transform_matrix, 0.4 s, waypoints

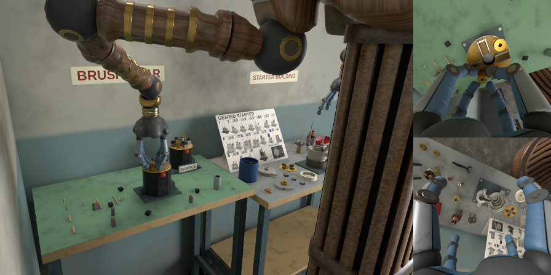R 390 -636 1060, 0 0 -100, 44 90 0, 195, tips 0 -110 179, 109 0 179, 0 109 179, -109 0 179. L 530 364 949, 1 0 -100, 34 -94 0, 35, tips 0 28 179, 27 -1 179, 0 -27 179, -28 0 179. Base. Camera -393 791 1373, 77 -56 -31, -58 -81 3
right matrix: -0.896 0.444 0.001 0.390 0.444 0.896 0.000 -0.636 -0.001 0.000 -1.000 1.060; gripper: 0.195; thumb: 0.000 -0.110 0.179; index: 0.109 0.000 0.179; middle: 0.000 0.109 0.179; ring: -0.109 0.000 0.179
left matrix: 0.940 0.341 0.006 0.530 0.341 -0.940 -0.001 0.364 0.005 0.003 -1.000 0.949; gripper: 0.035; thumb: 0.000 0.028 0.179; index: 0.027 -0.001 0.179; middle: 0.000 -0.027 0.179; ring: -0.028 0.000 0.179
base: 0.000 0.000 0.000

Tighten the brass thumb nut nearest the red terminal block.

right matrix: -0.896 0.444 0.001 0.389 0.444 0.896 0.001 -0.636 0.000 0.001 -1.000 1.060
left matrix: 0.941 0.340 0.003 0.529 0.340 -0.941 -0.001 0.364 0.002 0.002 -1.000 0.949; gripper: 0.027; thumb: 0.000 0.023 0.179; index: 0.022 0.000 0.179; middle: 0.000 -0.022 0.179; ring: -0.024 0.000 0.179
